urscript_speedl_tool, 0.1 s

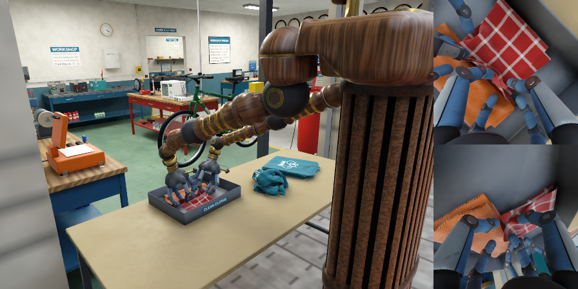R -98 739 1534, -31 86 -41, -47 -52 -72, 35, tips 0 -32 179, 47 0 179, 0 22 179, -47 0 179. L -193 745 1435, 28 96 1, 64 -18 -75, 39, tips 0 17 179, 48 0 179, 0 -42 179, -47 0 179. Base. Camera 789, -1 29 96, 100 3 0

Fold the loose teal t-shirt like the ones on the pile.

speedl(in_tool([0.000, 0.020, -0.073, 0.07, -0.08, -0.05]), a=5) # right
rq_move(210) # right
set_thumb([0.000, 0.000, 0.000]) # right
set_index([0.000, 0.000, 0.000]) # right
set_middle([0.000, 0.000, 0.000]) # right
set_ring([0.000, 0.000, 0.000]) # right
speedl(in_tool([0.014, -0.014, -0.075, 0.27, -0.02, 0.06]), a=5) # left
rq_move(204) # left
set_thumb([0.000, 0.000, 0.000]) # left
set_index([0.000, 0.000, 0.000]) # left
set_middle([0.000, 0.000, 0.000]) # left
set_ring([0.000, 0.000, 0.000]) # left
set_base([0.000, 0.000, 0.00])
